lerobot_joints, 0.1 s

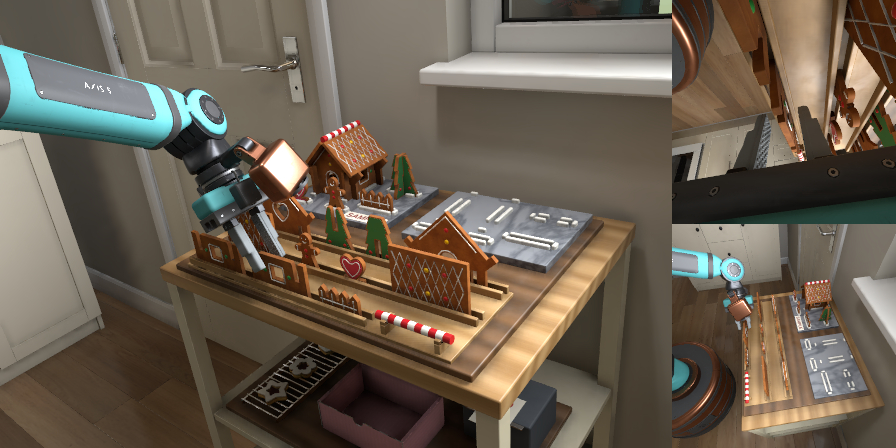R joints -30 -4 119 -30 75 114, 544 154 72, 14 -48 -87, 96 29 0, 32. Camera 238 -586 482, 46 78 -42, 83 -55 -13
{"j1.pos": -30.0, "j2.pos": -4.2, "j3.pos": 118.9, "j4.pos": -30.3, "j5.pos": 75.0, "j6.pos": 113.9, "grip.pos": 29}

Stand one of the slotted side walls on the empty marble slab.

{"j1.pos": -30.0, "j2.pos": -4.2, "j3.pos": 119.0, "j4.pos": -30.3, "j5.pos": 75.1, "j6.pos": 113.8, "grip.pos": 6}
